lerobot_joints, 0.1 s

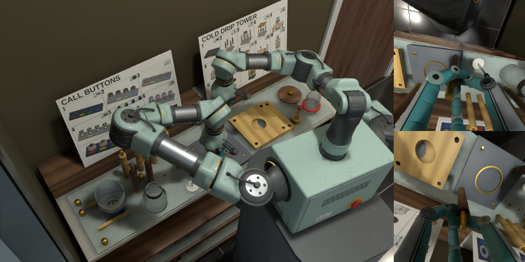R joints 84 1 -79 80 -142 124 117, 498 69 167, 1 -1 -100, -14 99 -1, 13, tips 0 -12 145, -16 7 130, -10 -11 139. L joints 109 45 -113 141 -115 89 -152, 328 191 159, 0 1 -100, -77 63 0, 7, tips 0 3 141, 12 18 136, -3 -9 142. Torso joints 331. Base. Camera -392 571 1345, 56 -25 -79, -41 -91 0
{"right_j1.pos": 84.0, "right_j2.pos": 1.3, "right_j3.pos": -78.8, "right_j4.pos": 80.4, "right_j5.pos": -141.9, "right_j6.pos": 124.2, "right_j7.pos": 116.6, "right_grip.pos": 9, "right_thumb_x.pos": 0.0, "right_thumb_y.pos": -11.5, "right_thumb_z.pos": 144.8, "right_index_x.pos": -15.7, "right_index_y.pos": 7.3, "right_index_z.pos": 130.1, "right_middle_x.pos": -9.5, "right_middle_y.pos": -10.7, "right_middle_z.pos": 138.7, "left_j1.pos": 108.8, "left_j2.pos": 44.8, "left_j3.pos": -112.8, "left_j4.pos": 141.0, "left_j5.pos": -115.1, "left_j6.pos": 88.7, "left_j7.pos": -151.8, "left_grip.pos": 5, "left_thumb_x.pos": 0.0, "left_thumb_y.pos": 3.2, "left_thumb_z.pos": 141.0, "left_index_x.pos": 11.7, "left_index_y.pos": 17.6, "left_index_z.pos": 136.0, "left_middle_x.pos": -2.7, "left_middle_y.pos": -9.1, "left_middle_z.pos": 141.8, "t1.pos": 331.0, "forward.pos": 0.0, "left.pos": 0.0, "turn_left.pos": 0.0}

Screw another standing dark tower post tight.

{"right_j1.pos": 83.8, "right_j2.pos": 1.2, "right_j3.pos": -78.7, "right_j4.pos": 80.8, "right_j5.pos": -141.7, "right_j6.pos": 124.3, "right_j7.pos": 116.8, "right_grip.pos": 3, "right_thumb_x.pos": 0.0, "right_thumb_y.pos": 1.5, "right_thumb_z.pos": 136.8, "right_index_x.pos": -8.7, "right_index_y.pos": -1.7, "right_index_z.pos": 133.1, "right_middle_x.pos": 8.5, "right_middle_y.pos": -7.7, "right_middle_z.pos": 129.7, "left_j1.pos": 108.6, "left_j2.pos": 44.2, "left_j3.pos": -112.4, "left_j4.pos": 140.4, "left_j5.pos": -114.8, "left_j6.pos": 88.2, "left_j7.pos": -151.7, "left_grip.pos": 0, "left_thumb_x.pos": 0.0, "left_thumb_y.pos": -0.8, "left_thumb_z.pos": 137.0, "left_index_x.pos": 5.7, "left_index_y.pos": 16.6, "left_index_z.pos": 133.0, "left_middle_x.pos": 3.3, "left_middle_y.pos": -5.1, "left_middle_z.pos": 137.8, "t1.pos": 331.0, "forward.pos": 0.0, "left.pos": -0.1, "turn_left.pos": 0.0}
